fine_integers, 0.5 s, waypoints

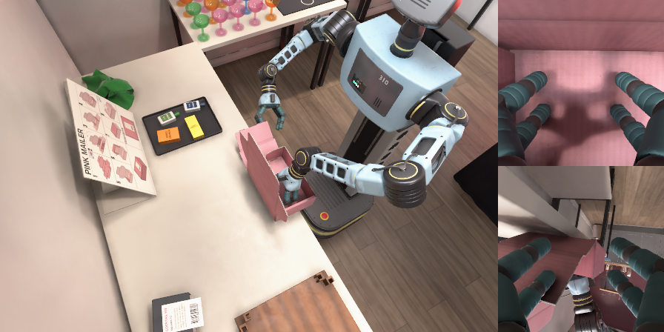R 357 -188 865, 38 78 -50, -93 34 -17, 55, tips 19 -36 131, 19 35 131, -19 36 131, -19 -35 131. L 490 75 845, 40 -3 -92, -8 -100 0, 63, tips 19 40 131, 19 -40 131, -19 -40 131, -19 39 131. Base. Camera 836 417 1886, -26 -42 -87, -86 50 2
35720,-18765,86496,-13169,16913,5482,5500,1877,-3574,13105,1857,3546,13103,-1857,3582,13093,-1857,-3545,13104,48963,7473,84506,30545,-1145,6421,6317,1852,3976,13133,1857,-3962,13101,-1857,-3966,13086,-1857,3925,13113,0,0,0

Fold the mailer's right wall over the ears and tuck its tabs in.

39994,-13436,91320,-20262,9649,2501,5535,1877,-3595,13106,1857,3568,13059,-1857,3616,13096,-1857,-3575,13062,48949,7534,83499,30580,-1154,6424,6408,1852,4053,13123,1857,-4000,13101,-1857,-3979,13223,-1857,4725,13113,1,5,-2
